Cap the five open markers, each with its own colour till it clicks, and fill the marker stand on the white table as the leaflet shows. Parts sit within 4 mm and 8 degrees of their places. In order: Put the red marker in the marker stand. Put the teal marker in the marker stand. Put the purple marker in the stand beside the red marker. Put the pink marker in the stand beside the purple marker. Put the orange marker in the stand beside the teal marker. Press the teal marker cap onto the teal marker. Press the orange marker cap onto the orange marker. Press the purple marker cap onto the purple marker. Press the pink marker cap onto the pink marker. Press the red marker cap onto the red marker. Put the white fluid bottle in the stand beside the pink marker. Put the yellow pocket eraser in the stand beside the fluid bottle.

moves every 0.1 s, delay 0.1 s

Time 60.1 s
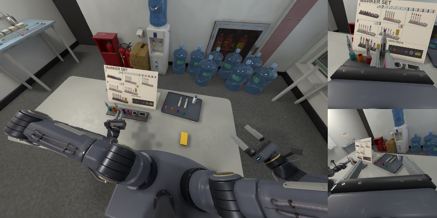C556 R588616302451511586586524546110e596536238 L424658352499509600600500501014e381588292 E514556

L494500498502500500500
L499499500501500500500
hold
hold
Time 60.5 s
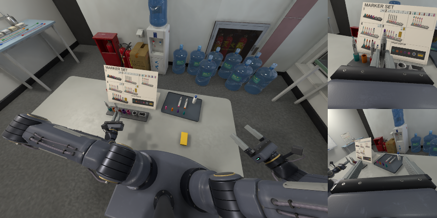C556 R588616302451511586586524546110e595536238 L421658351498505600600500502014e380590289 E514556

hold
hold
L501500500
L502500500
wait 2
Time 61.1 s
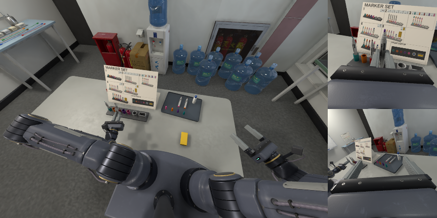C556 R588616302451511586586524546110e596536238 L421659351498505600600500502014e380591289 E514556

hold
L500500515
L499501531e507496518
L500502537e509497522
L500503531
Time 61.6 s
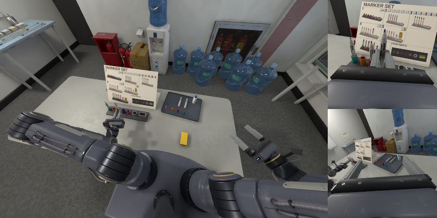C556 R588616302451511586586524546110e595536238 L421659358498505600600500502014e381590293 E514556

L500503521
L500504511
L500506504
L500508501
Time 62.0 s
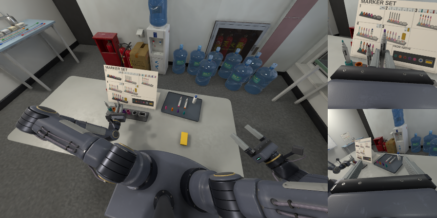C556 R588616302451511586586524546110e595536238 L421660367498505600600500502014e383591298 E514556

L500509499
L500509499
L500506499
hold
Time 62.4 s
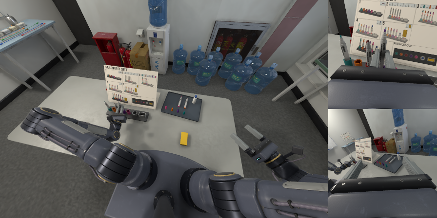C556 R588616302451511586586524546110e595536238 L421664368498505600600500502014e382595299 E514556

hold
L500504499
L500509499
L500513499
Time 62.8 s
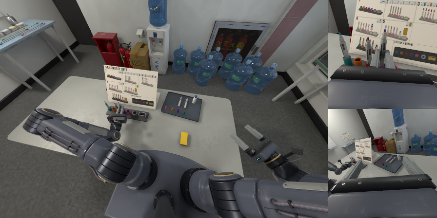C556 R588616302451511586586524546110e595536238 L421666368498505600600500502014e382596299 E514556

L500512499
L500510499
L500507500500500500512
hold
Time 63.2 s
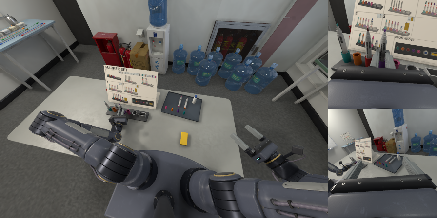C556 R588616302451511586586524546110e595536238 L421671368498505600600500502014e382602300 E514556

hold
hold
hold
hold
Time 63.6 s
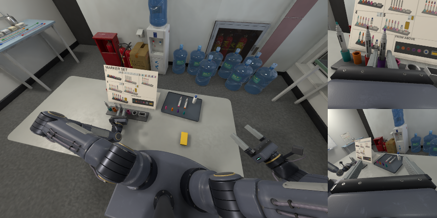C556 R588616302451511586586524546110e595536238 L421672368498505600600500502026e381602300 E514556

L500499499
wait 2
L501496488
L503492478499500500513
L514488474495501501500
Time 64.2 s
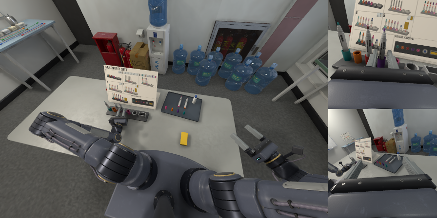C556 R588616302451511586586524546110e595536238 L421671364498505600600500502026e381602299 E514556

L528485480491502502500
L541484491486502502500
L548486502484502502500e521473531
L550487507483503503500
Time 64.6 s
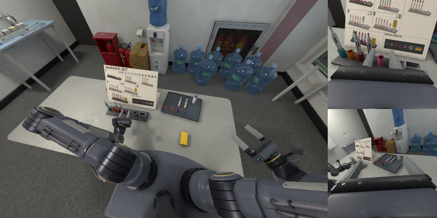C556 R588616302451511586586524546110e595536238 L434665359500520598600502500039e383594300 E514556

L552486508483503503500
L550487506483503502500
L551487505482503502500
L549487505482503503500
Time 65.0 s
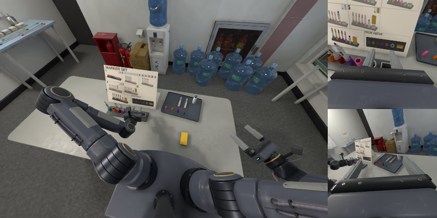C556 R588616302451511586586524546110e595536238 L455660362503544590600505494039e396582315 E514556

L549486505482502503500
L549486506482502503500
L549488506482502502500
L548492507482502502500
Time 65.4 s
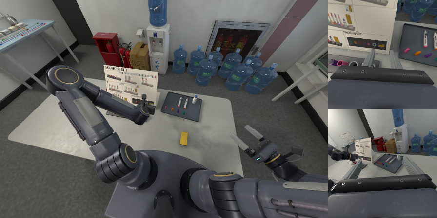C556 R588616302451511586586524546110e595536238 L476654365504565576599507489039e415564322 E514556

L547495509481503502500
L548499512481503502500e530502517
L546503514481503502500e528514523
L544509517481503503500e529523528
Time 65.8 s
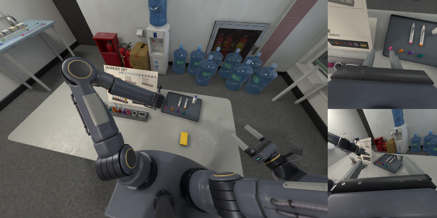C556 R588616302451511586586524546110e595536238 L497653371504583556598506483039e429559326 E514556

L542513519481503503500e531529530
L539517521482503503500e532536530
L538521523482503502500
L535524524483503502500
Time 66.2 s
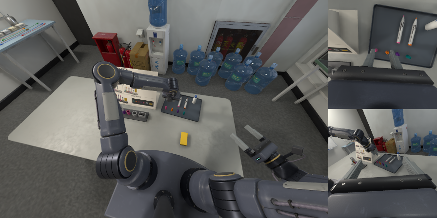C556 R588616302451511586586524546110e595536238 L515659379502595531597505477039e442571339 E514556

L534525526483503502500
L531524525484503503500
L528522523486502502500
L523519519488502501500
